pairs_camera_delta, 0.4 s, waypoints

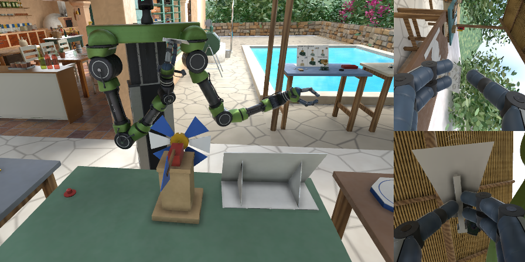R -109 -385 1088, 19 -97 -12, 9 -11 99, 2, tips 0 -9 144, 12 10 146, -12 10 146. L 681 -188 1410, 90 23 -37, 2 -87 -50, 17, tips 0 18 145, 12 -17 147, -12 -16 146. Base. Camera 797, -2 -90 -44

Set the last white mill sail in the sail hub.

R: position x=-18 y=+23 z=-13 rotation rx=+14.1 ry=-16.7 rz=-18.9 grip=-2 thumb thumb_x=+0 thumb_y=+19 thumb_z=-10 index index_x=+0 index_y=-16 index_z=-8 middle middle_x=+0 middle_y=-17 middle_z=-8 | L: position x=+0 y=+0 z=+0 grip=+1 thumb thumb_x=+0 thumb_y=+0 thumb_z=+0 index index_x=+0 index_y=+0 index_z=+0 middle middle_x=+0 middle_y=+0 middle_z=+0 | base forward=+0 left=+0 turn_left=+0.0
